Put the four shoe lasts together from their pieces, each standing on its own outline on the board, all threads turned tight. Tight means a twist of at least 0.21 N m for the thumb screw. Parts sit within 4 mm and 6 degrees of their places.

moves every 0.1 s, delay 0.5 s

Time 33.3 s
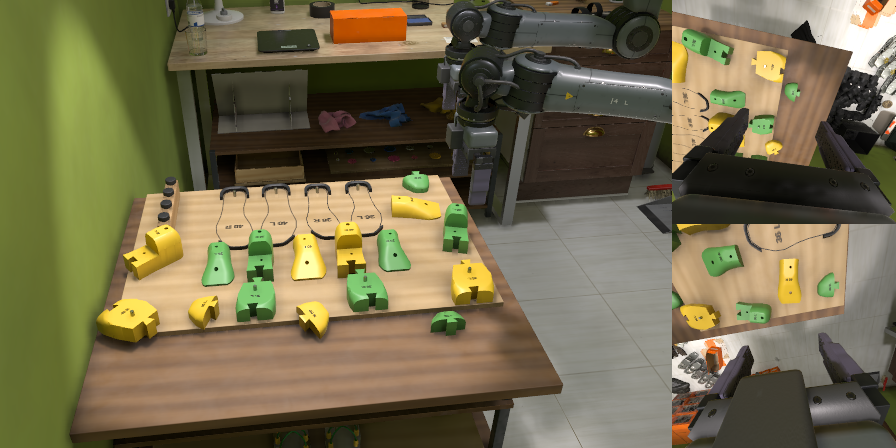C533 R571651587500600500490500600094e661603590 L561647500500600500510500401094e648597476

hold
L499499500
L495494502499503503500
L487486505497507506500
L480478508495510509500
L475470512494514513500
L473462517493519516500
L473456522491522518500
L475454529489527520500
L480458535487534521500
L486467542485544522500e478485473
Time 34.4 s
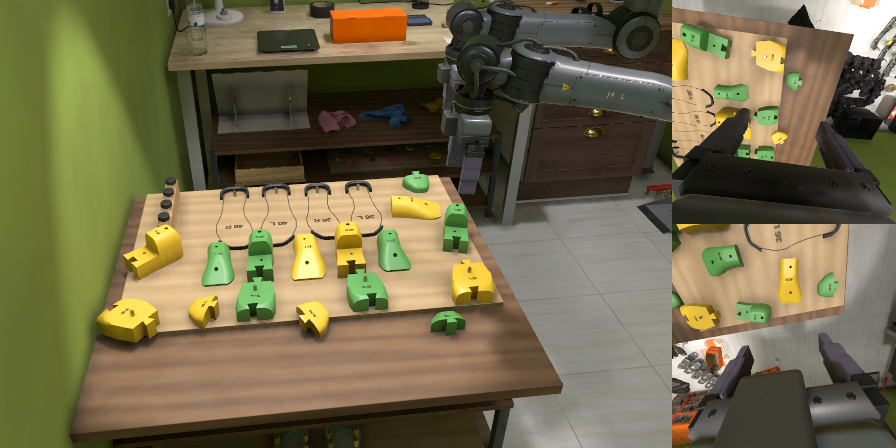C533 R571651587500600500490500600094e661603590 L556641502491600496501496400094e645596474

L494479547482552520500e476481470
L507492547480556516500e477478470
L522508541478558511500e478475470
L536524527476557505500e479473469
L546538507475554500500e482472470
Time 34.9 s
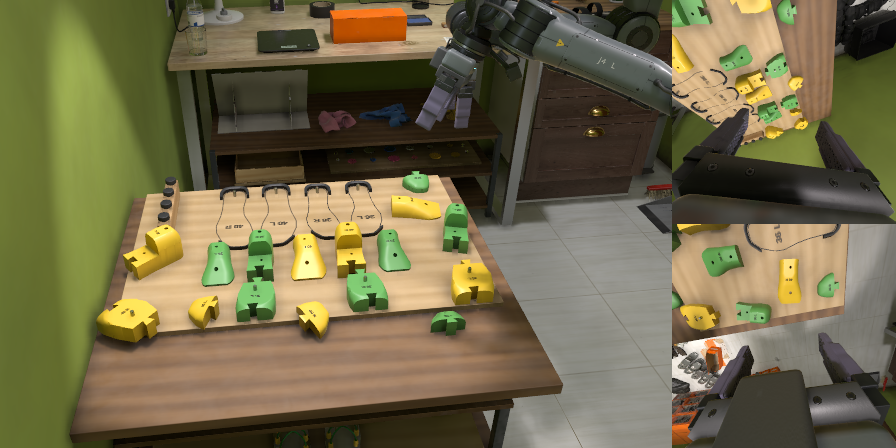C533 R571651587500600500490500599094e661603590 L541616519449586493454466418094e632589461

L553546487475550494500e485471470
L556549466475544490500e487471472
L555546451476538487500e490472474
L553540441478532484500e493474477
L548530437480527483500e494475480
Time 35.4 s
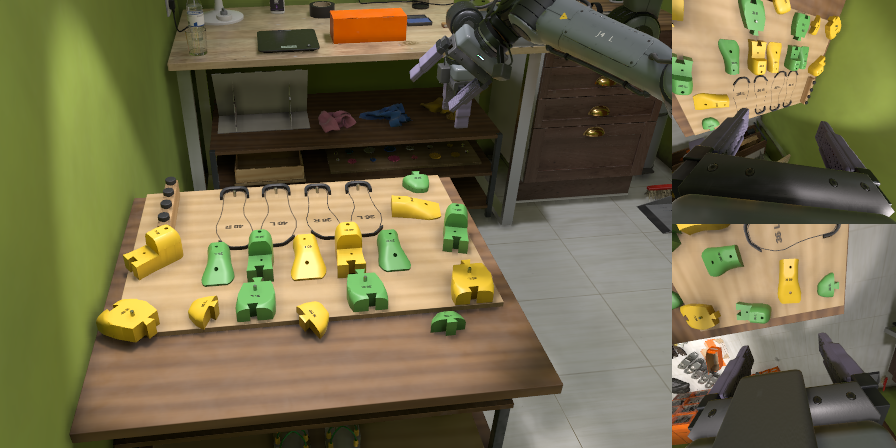C533 R571651587500600500490500600094e661603590 L552619539440576525424436514094e620575444

L541521439483521484500e496479483
L533514447486515486500e497483487
L525508459490510488500e498487491
L516504472493506492500e499491494
L508502486497503496500
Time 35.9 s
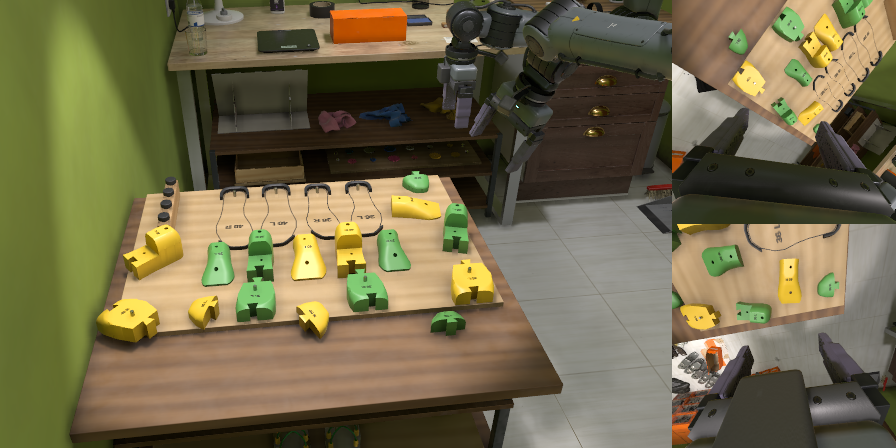C533 R571651587500600500490500599094e661603590 L579641518473594520450469580094e615563433

hold
hold
hold
hold
hold
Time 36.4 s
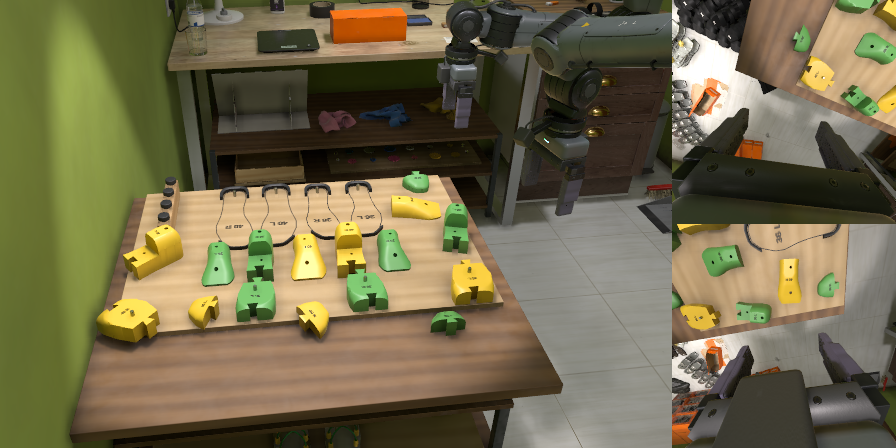C533 R571651587500600500490500599094e661603590 L595648492499600501470499595094e614554425

B500501498
B501503494
B501506489
B502509485
B502512480
B503515475
B504517471
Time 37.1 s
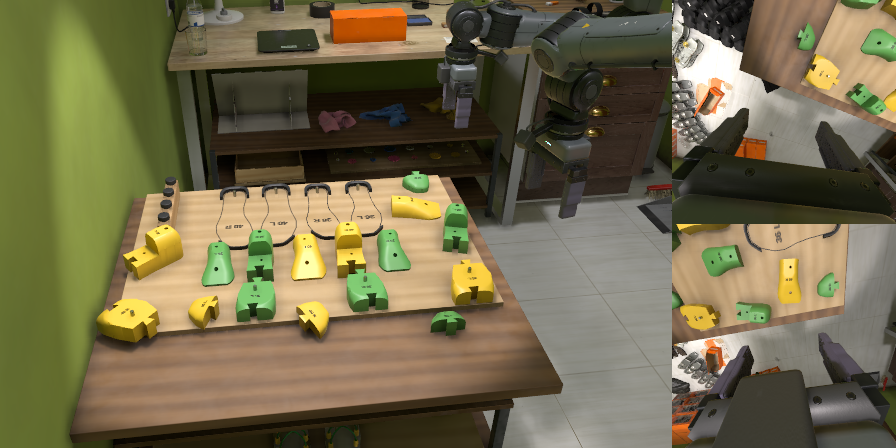C533 R571651588500600500490500600094e661603589 L595649491500600501471499596094e614554425

B504519467
B504522463
B505524459
B506526455
B507528450
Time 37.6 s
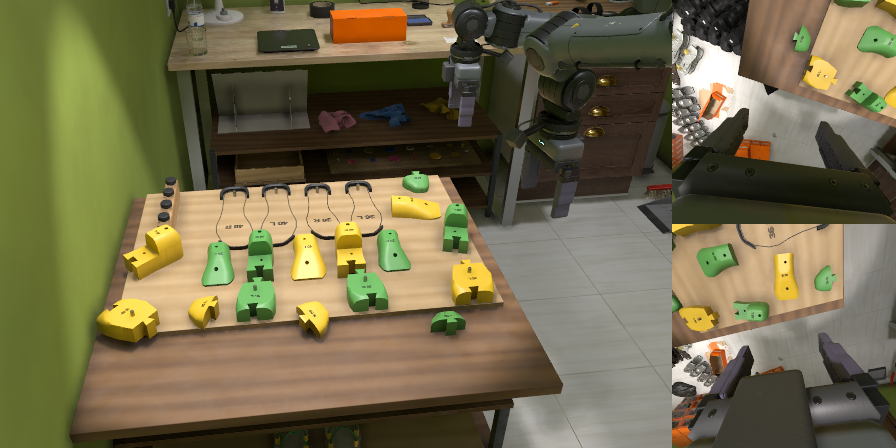C533 R575651590500600500498500600094e665603584 L592649492500600500478500598094e604554424

B507531447
B508533444
B508535440
B509536436
B510538434
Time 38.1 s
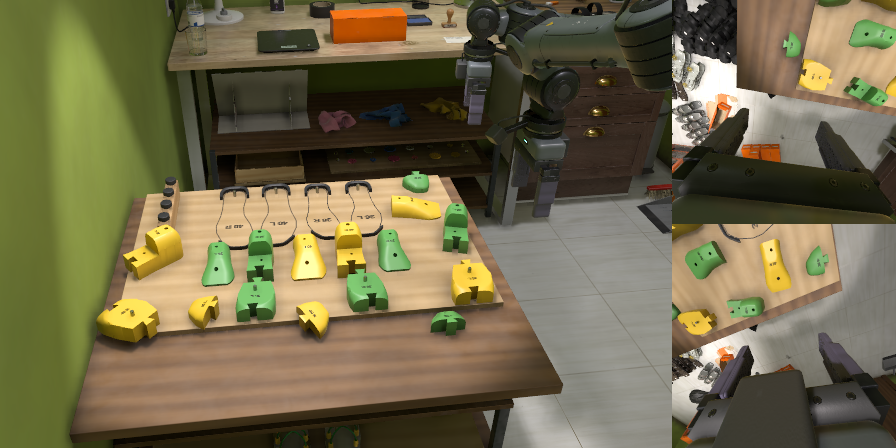C533 R582651592500600500512500599094e671603575 L586649493500600500492500600094e590554424

B510540431
B510541428
B511542426
B511544424
B511545422
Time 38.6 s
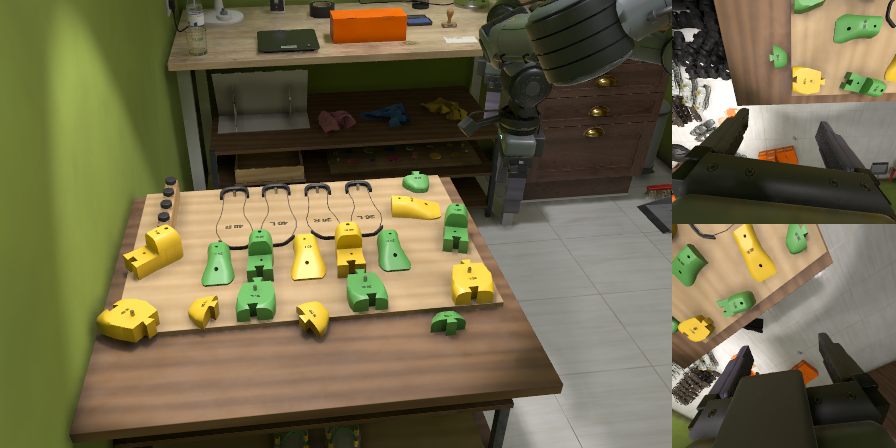C533 R595651594500600500534500594094e678603558 L577649497500600500514500599094e566554429

B512546420
B513547418
B513548417
B512548417
B512548416
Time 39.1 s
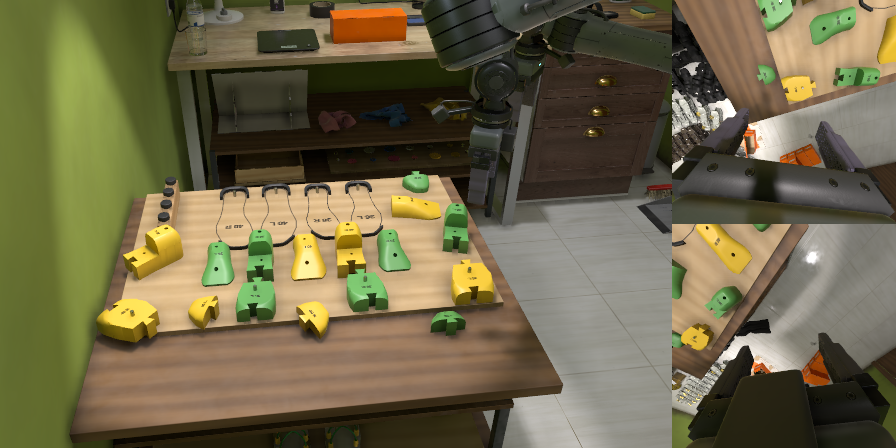C533 R613651593500600500561500579094e680603530 L566649505500600500544500590094e532554446

B513549415
B513549414
B513549415
B513549415
B513548415
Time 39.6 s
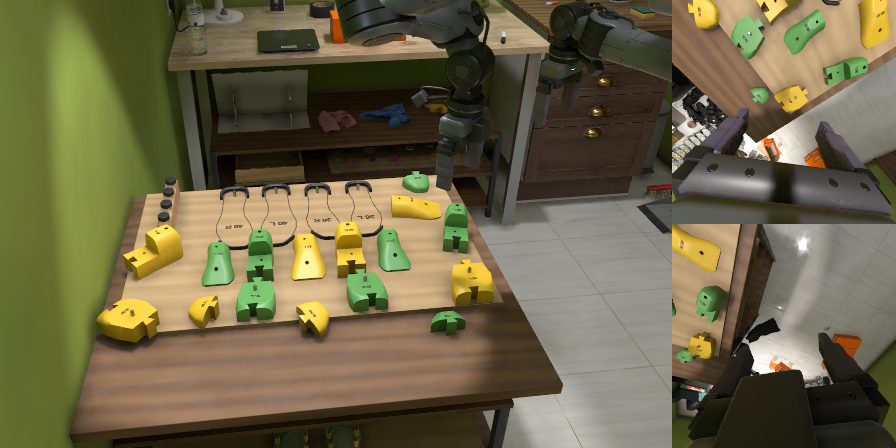C533 R630651585500600500583500556094e674603504 L558649517500600500570500571094e506554472

B513548416
B513548417
B512547418
B512546420
B512545422
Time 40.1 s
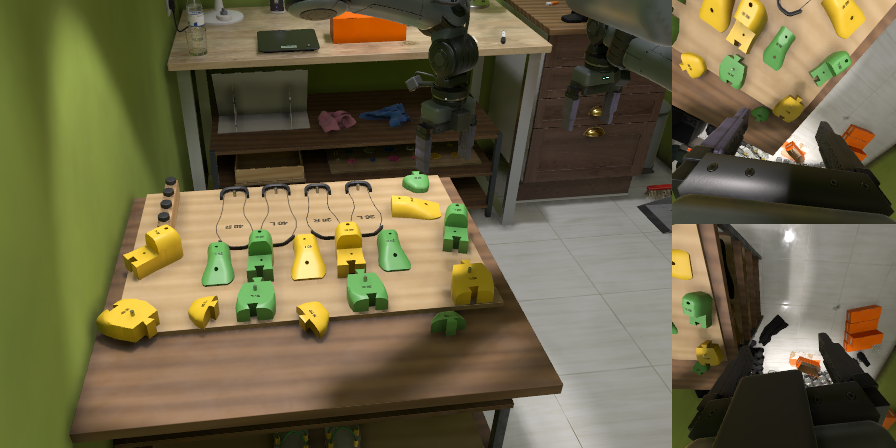C533 R643651573500600500596500530094e663603485 L554649530500600500588500548094e493554498

B511544424
B511542425
B510541428
B510540431
B509539433
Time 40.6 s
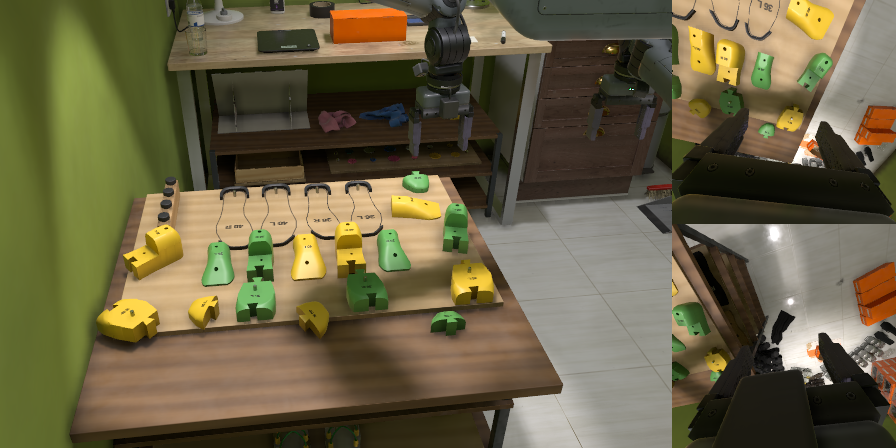C533 R653651557500600500600500498094e644603468 L554649544501600500598500518094e486554533

B509537436
B508535440
B508533443
B507530446
B507528450
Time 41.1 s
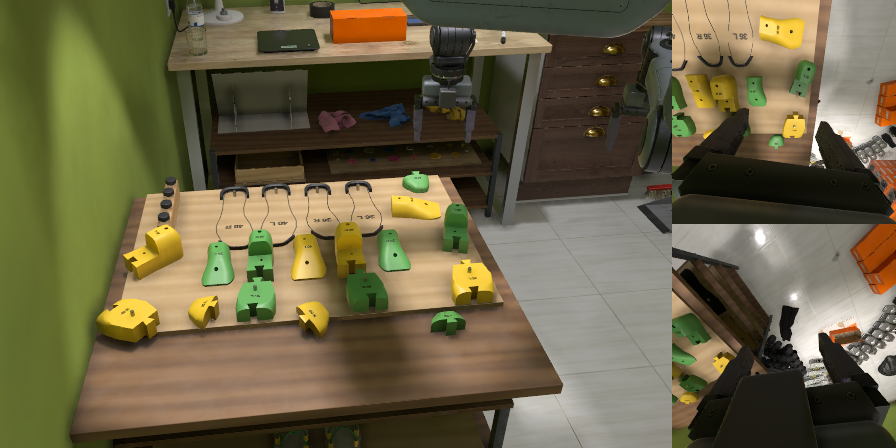C533 R656651541500600500595500470094e623603458 L558649556500600500599500489094e490554565

B506527454
B505525458
B505522462
B505519467
B504517471
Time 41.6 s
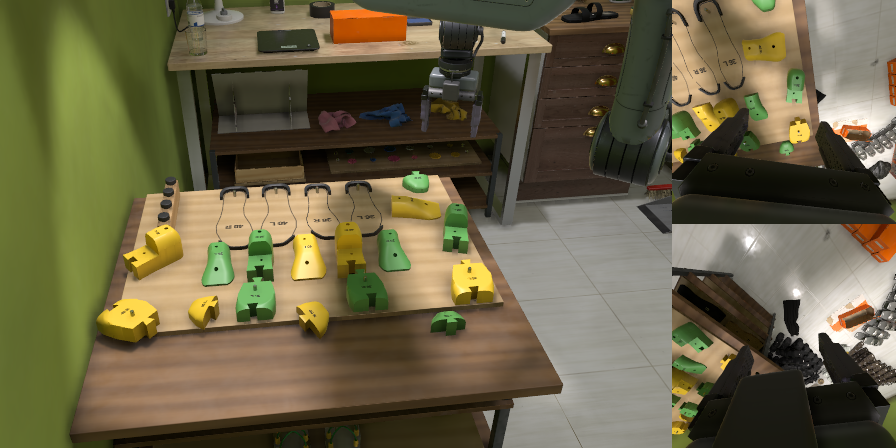C533 R656651528500600500586500449094e604603454 L564649565500600500594500467094e499554589

B503515475
B502512479
B501509484
B501506489
B501504493
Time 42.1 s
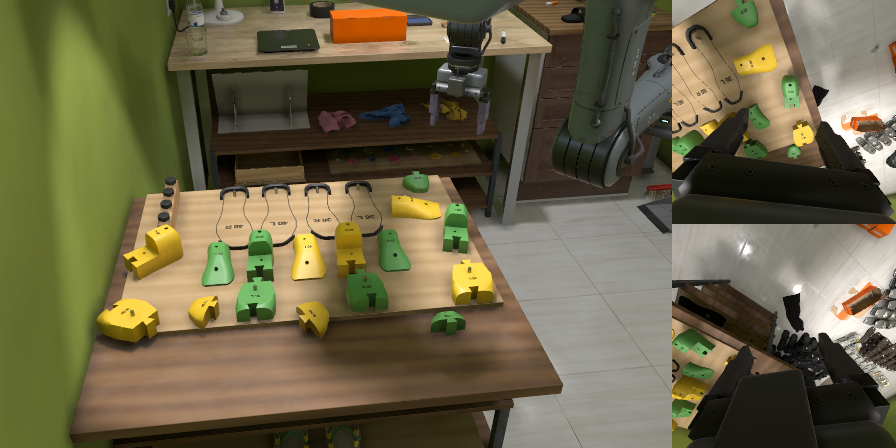C533 R654651519500600500576500435094e589603454 L569649570500600500587500451094e510554606

hold
hold
hold
hold
hold
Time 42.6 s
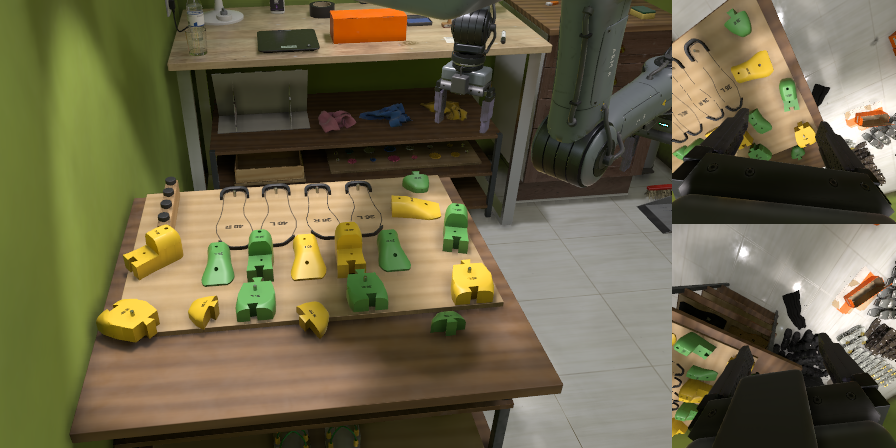C533 R653651515500600500572500431094e585603455 L571649572500600500584500446094e514554610

R500502500 L500502500
R500507500e500507500 L500507500e500507500
R500514500e500515500 L500514500e500515500
R499520500e500520500 L500520500e500520500
R500525500e500521500 L500525500e500522499
R500525500e500521500 L500525500e500522499
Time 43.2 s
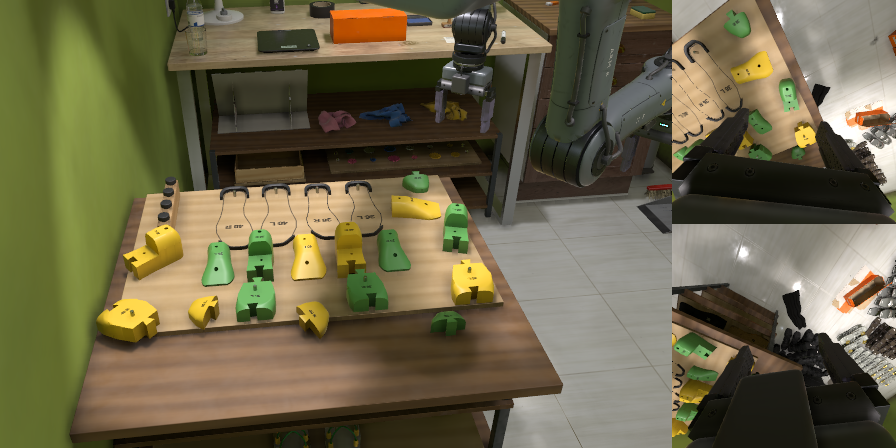C533 R653651515500600500572500430094e585603455 L572649572500600500584499446094e515554611

R500523499e500520500 L500522499e500522499
R500519500e500520500 L500519500e500520500
R500520500e500520500 L500520500e500520500
R500520500e500520500 L500520500e500520500
R500519500e500520500 L500519500e500520500
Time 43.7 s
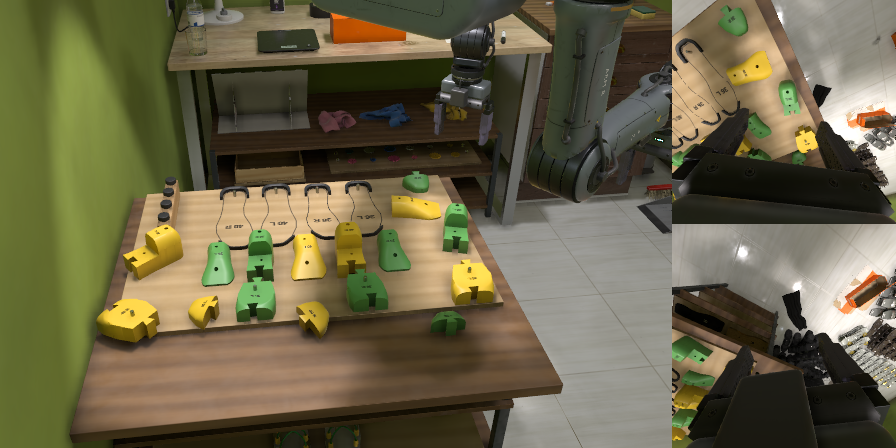C533 R653660515500600500572500430094e585611455 L572658572500600500584500446094e515562610

R500519500e500520500 L500519500e500519500
R500519500e500520500 L500519500e500519500
R500519500e500520500 L500519500e500520500
R500518500e500520500 L500518500e500519500
R500514500e500520500 L500514500e500517501
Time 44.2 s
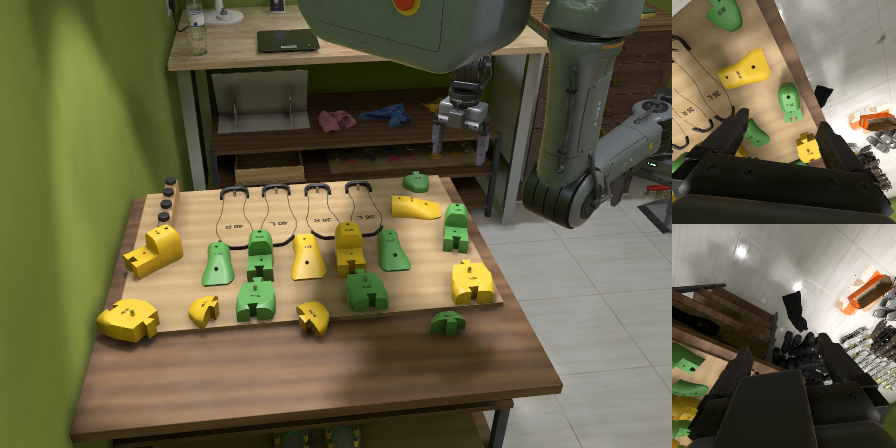C533 R653672515500600500572500430094e585622455 L572670572500600500584500446094e515574610

R500508500e500514500 L500508500e500511501
hold
hold
hold
L500501500
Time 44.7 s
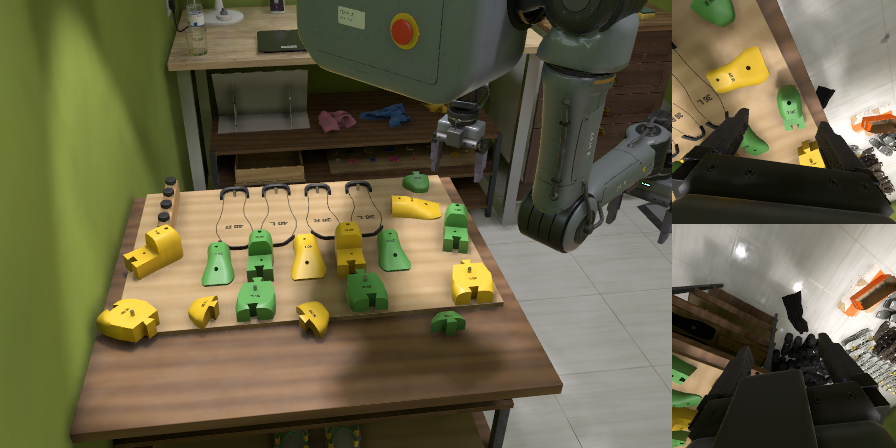C533 R653682515500600500572500430094e585633455 L572680572500600500584500446094e515585610

R500500500
L501502498500497500500
L501504495500492500500
L502514490500484500500
L504528486500476500500
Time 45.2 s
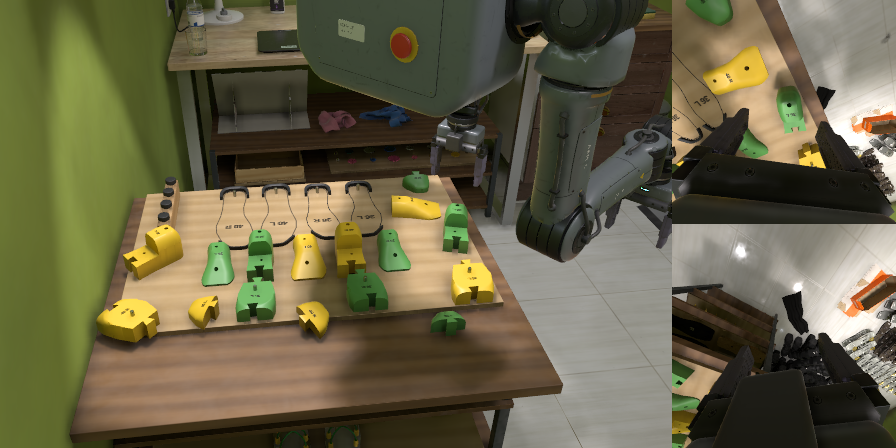C533 R653684515500600500572500430094e585637455 L572682572500600500584499446094e515588611

L504533487500479500500
L502528493500488500500
L500518498
L500507500500499500500
hold
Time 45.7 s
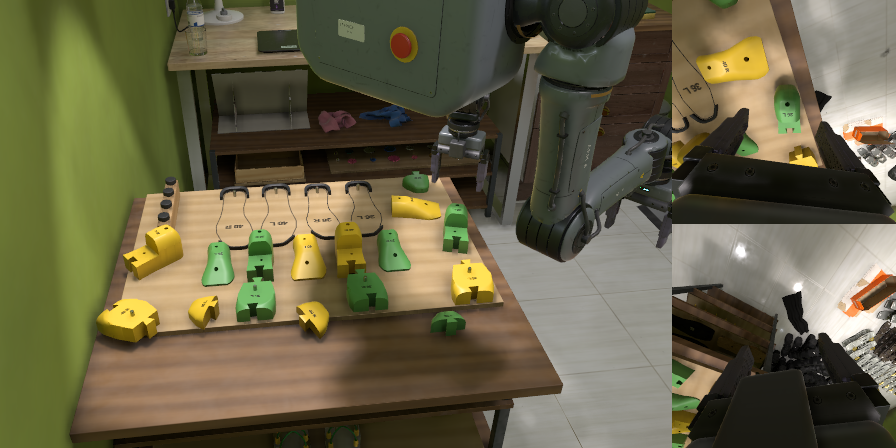C533 R653684515500600500572500430094e585637455 L573689568500600500594500467094e516593607

hold
hold
hold
hold
hold
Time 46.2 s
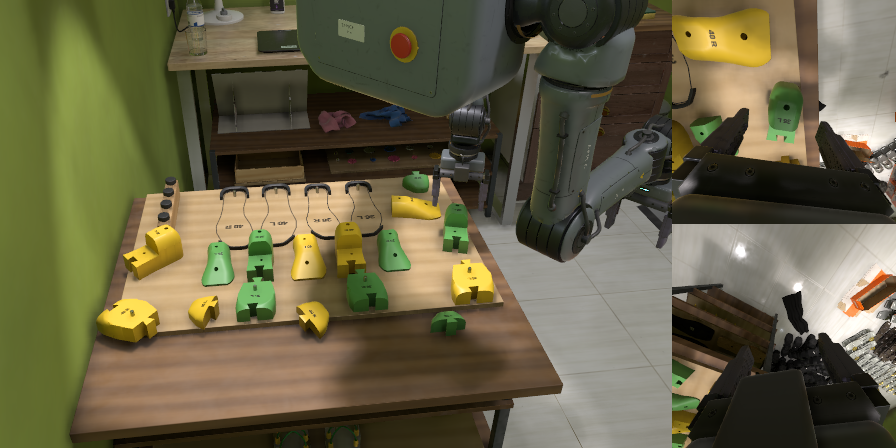C533 R653684515500600500572500430094e585637455 L573697566500600499597500477094e517598604

L500511499501500500477
L499522499
L499529498
L499532500
L500528500
L500522500
L500512500
hold
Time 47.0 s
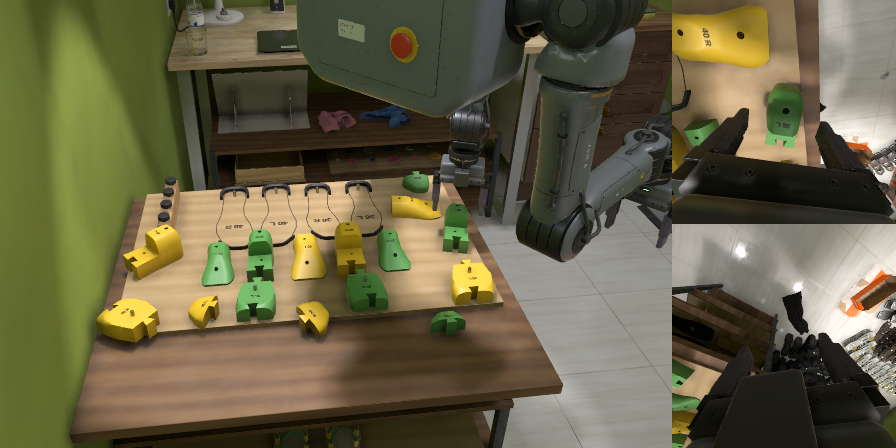C533 R653684515500600500572500430094e585637455 L573702566500600500597500477090e517600602

hold
L500500501500500500460
L501500500500500500460
L501500500500500500460
hold
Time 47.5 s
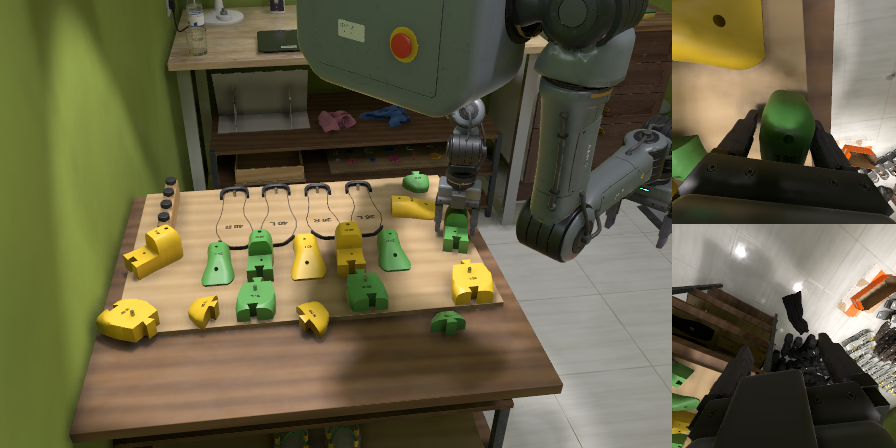C533 R653684515500600500572500430094e585637455 L573715566500600500597500477071e518605598

L500499500500500500460
L500499500500500500490
L500500500500500500490
L500500501500500500490
hold
hold
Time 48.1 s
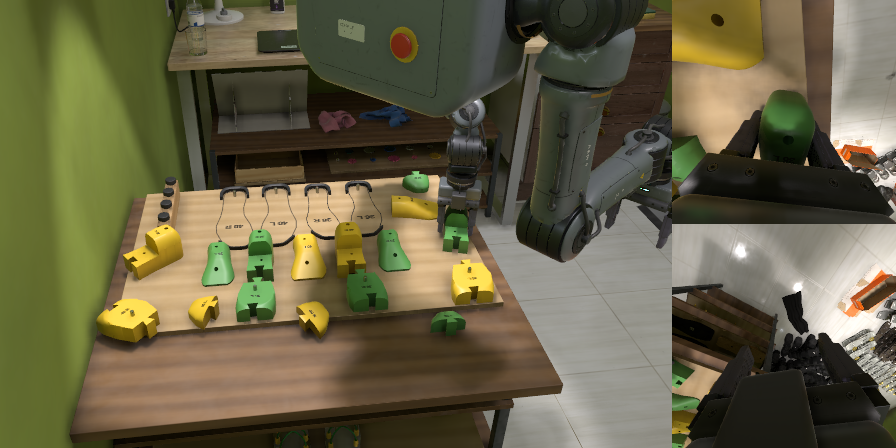C533 R653684515500600500572500430094e585637455 L573715566500600500597500477059e518605598

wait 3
L499488501
L496475504500499500500
L486468514500497500500e482482520
L473468524500496500500e470478525
L463479533500494500500e459480523
L457493539499493500500e453483518
L455500540499493500500
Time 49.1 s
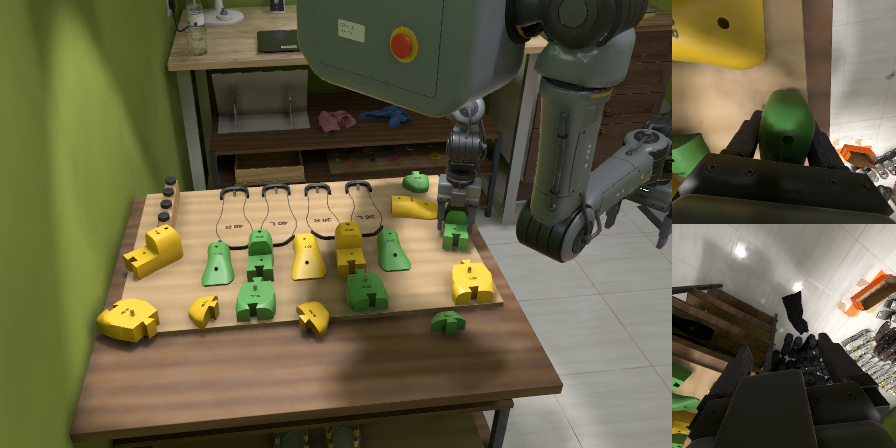C533 R653684514500600500572500430094e585637455 L572710567500600500598500478059e517603600

L455501541500493500500
L455501541500492500500
L455502542500492500500
L455501542500493500500
L456502541500493500500
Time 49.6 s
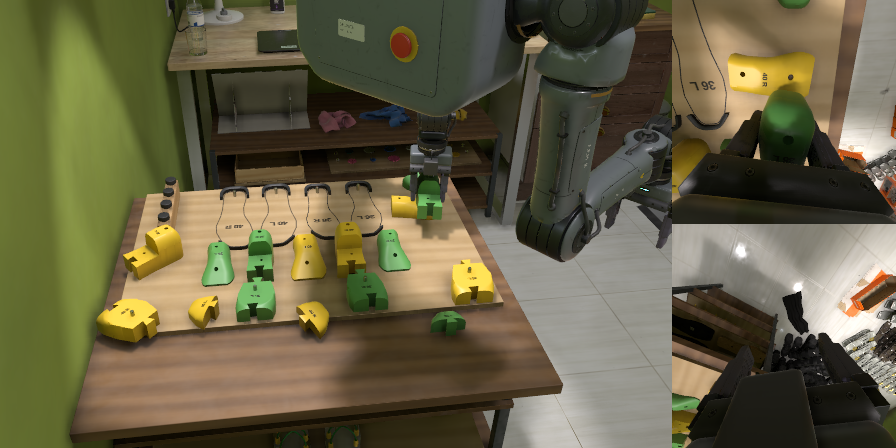C533 R653684515500600500572500430094e585637455 L553701585500600500599500489059e494593612

L460505537500493501500
L467509531501494501500e485491499
L481515519501497500500
L492518508
L498512500500500500500
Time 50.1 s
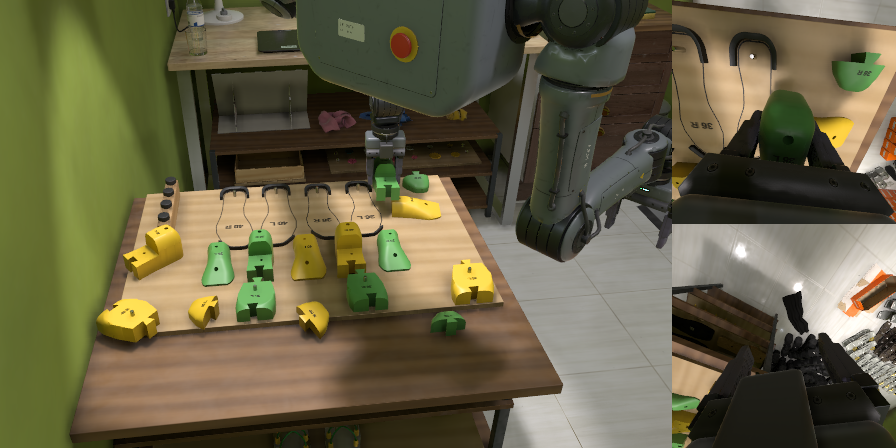C533 R653684515500600500572500430094e585637455 L530702606500600500600500502059e475585613

L500503500
hold
hold
hold
hold
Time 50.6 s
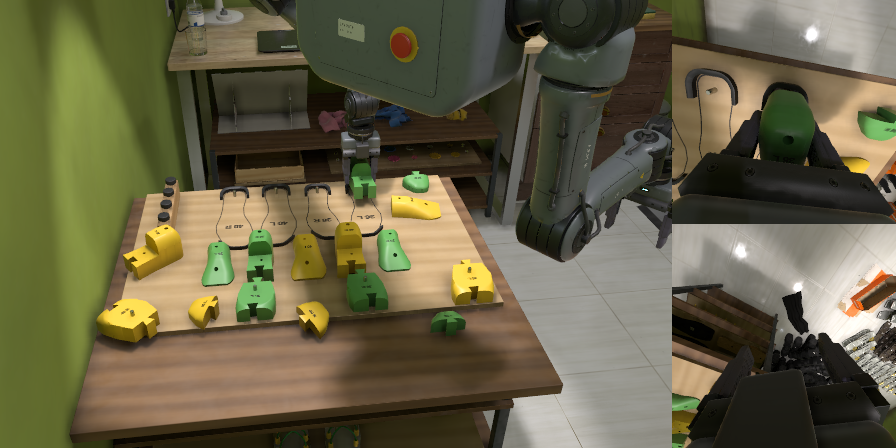C533 R653684514500600500572500430094e585637455 L518709617500600500600500509059e468584612

hold
L500500499499500500500
L500502497
L500505498
L500508500
L500511501
L500512500
